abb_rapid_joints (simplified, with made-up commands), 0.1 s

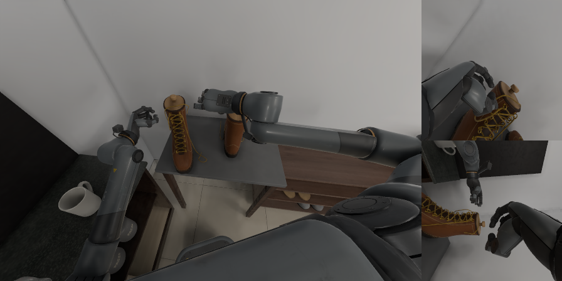R joints 21 83 -33 139 18 -21 12, 542 -120 320, 81 9 -58, 15 92 36, 4, tips 17 32 107, 25 61 109, 6 44 75, -13 40 66. L joints 8 15 -16 112 28 -28 75, 639 77 249, 40 -91 -11, -92 -39 -4, 2, tips 18 -34 108, 25 -59 109, 6 -44 75, -13 -40 67. Torso joints 634. Base. Camera 125 -21 630, 62 -17 -76, -27 -96 0
T_ROB_R: MoveAbsJ [21.2,82.9,-33.3,138.9,18.0,-20.5,12.5], v10, fine, tool0;
T_ROB_R: g_MoveTo 4.3;
T_ROB_R: Set_thumb [17.5,31.6,107.3];
T_ROB_R: Set_index [25.2,61.0,109.0];
T_ROB_R: Set_middle [5.6,43.8,74.6];
T_ROB_R: Set_ring [-13.1,40.1,66.3];
T_ROB_L: MoveAbsJ [7.7,14.6,-16.1,112.2,28.2,-28.4,74.7], v10, fine, tool0;
T_ROB_L: g_MoveTo 1.6;
T_ROB_L: Set_thumb [17.6,-33.7,107.7];
T_ROB_L: Set_index [25.1,-59.4,108.9];
T_ROB_L: Set_middle [5.6,-44.0,75.1];
T_ROB_L: Set_ring [-13.1,-40.0,67.1];
Set_torso [634.0];
Set_base [0.0,0.0,0.0];

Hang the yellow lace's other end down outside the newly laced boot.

T_ROB_R: MoveAbsJ [21.2,82.8,-33.4,138.9,18.0,-20.5,12.5], v10, fine, tool0;
T_ROB_R: g_MoveTo 4.7;
T_ROB_R: Set_thumb [17.4,31.7,107.3];
T_ROB_R: Set_index [25.3,60.9,109.1];
T_ROB_R: Set_middle [5.6,43.8,74.7];
T_ROB_R: Set_ring [-13.3,40.8,66.8];
T_ROB_L: MoveAbsJ [5.1,6.9,-15.9,111.1,19.7,-26.5,80.3], v400, fine, tool0;
T_ROB_L: Set_thumb [17.6,-33.8,107.7];
T_ROB_L: Set_index [25.3,-59.9,109.4];
T_ROB_L: Set_middle [5.6,-44.0,75.2];
T_ROB_L: Set_ring [-13.3,-39.9,67.2];
